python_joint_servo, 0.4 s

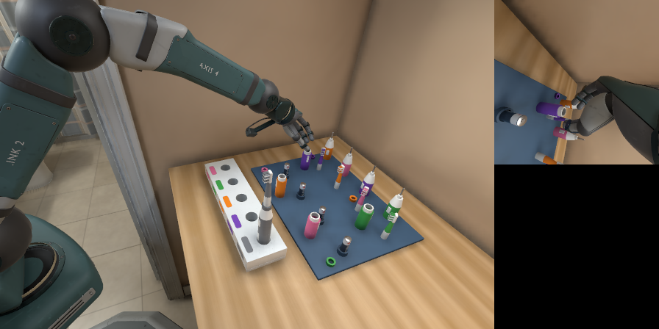R joints 26 32 90 6 -54, 677 -322 101, 15 -62 -77, 97 24 0, 35, tips 15 22 124, 21 72 126, 4 72 125. Torso joints 516. Base. Camera 53 -459 485, 70 38 -61, 49 -87 2
arm.servo_j([0.455, 0.557, 1.570, 0.112, -0.940])
arm.gripper.move(0.035)
arm.move_thumb(0.015, 0.022, 0.124)
arm.move_index(0.021, 0.072, 0.126)
arm.move_middle(0.004, 0.072, 0.125)
torso.move(0.516)
base.move(0.000, 0.000, 0.000)

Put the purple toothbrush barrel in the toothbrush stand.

arm.servo_j([0.456, 0.575, 1.580, 0.084, -0.940])
arm.move_middle(0.004, 0.071, 0.125)
